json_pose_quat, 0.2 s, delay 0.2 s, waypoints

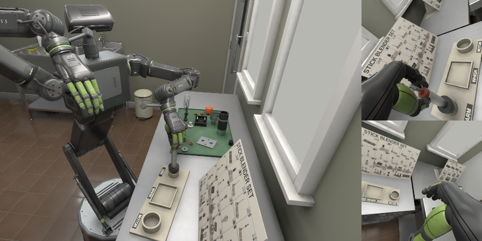R 392 -245 442, 0 0 -100, 100 0 0, 96, tips 15 -12 123, 21 106 124, 4 106 125, -13 107 122, -28 104 102. L 495 30 178, 11 -5 -99, -93 36 -12, 16, tips 15 -31 124, 24 -61 125, 6 -63 125, -10 -43 56, -22 -42 51. Base. Camera 953 -516 721, -53 68 -51, 78 63 3
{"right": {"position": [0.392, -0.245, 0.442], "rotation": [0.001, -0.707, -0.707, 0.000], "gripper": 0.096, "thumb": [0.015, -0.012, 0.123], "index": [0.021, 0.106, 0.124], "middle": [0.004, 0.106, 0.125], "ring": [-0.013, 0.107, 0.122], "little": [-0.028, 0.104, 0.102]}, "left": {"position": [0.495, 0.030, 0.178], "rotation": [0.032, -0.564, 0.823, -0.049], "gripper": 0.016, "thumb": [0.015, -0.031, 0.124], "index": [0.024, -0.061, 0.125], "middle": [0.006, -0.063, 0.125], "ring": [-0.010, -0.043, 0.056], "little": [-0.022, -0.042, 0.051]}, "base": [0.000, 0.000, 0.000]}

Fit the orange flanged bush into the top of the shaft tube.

{"right": {"position": [0.392, -0.244, 0.443]}, "left": {"position": [0.495, 0.030, 0.177], "rotation": [0.028, -0.565, 0.823, -0.046], "gripper": 0.026, "thumb": [0.015, -0.027, 0.124], "index": [0.024, -0.065, 0.125], "middle": [0.006, -0.067, 0.126], "ring": [-0.011, -0.043, 0.056]}}
